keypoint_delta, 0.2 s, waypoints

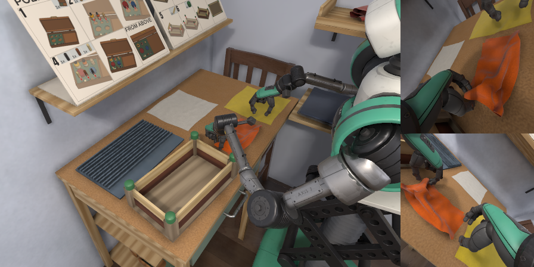R 259 699 963, -4 100 3, -91 -5 40, 36, tips 15 21 124, 24 72 125, 6 72 125, -10 40 66, -21 39 59. L 75 761 827, -1 100 -1, 21 0 -98, 27, tips 15 -26 124, 24 -67 125, 6 -68 125, -10 -40 66, -22 -39 59. Base. Camera 1585, 0 65 76, 100 0 0

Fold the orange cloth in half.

R500500500496500502504500498t500500500i500500500m500500500r500500500l501500500 L500500500498500507502500493t500496500i500505500m500504500l500500499 B500500500
